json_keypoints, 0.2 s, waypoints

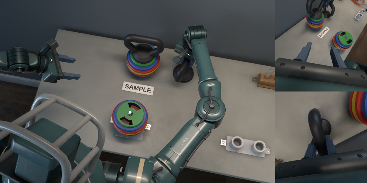R 606 -311 95, 0 1 -100, 35 94 1, 26. L 412 79 265, 34 -61 -71, -87 -50 1, 56. Base. Camera -74 -231 1335, 38 7 -92, 19 -98 1
{"right": {"points": [606.1, -311.8, 214.6, 597.7, -332.0, 94.4, 613.5, -289.2, 94.8]}, "left": {"points": [371.5, 152.4, 350.0, 379.5, 59.8, 265.2, 445.4, 97.4, 264.3]}, "base": [0.0, 0.0, 0.000]}

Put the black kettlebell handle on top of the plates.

{"right": {"points": [602.2, -310.9, 228.6, 597.9, -319.1, 108.5, 605.4, -300.4, 108.7]}, "left": {"points": [371.4, 152.2, 350.1, 379.5, 59.6, 265.3, 445.4, 97.2, 264.4]}, "base": [0.0, -0.1, 0.000]}
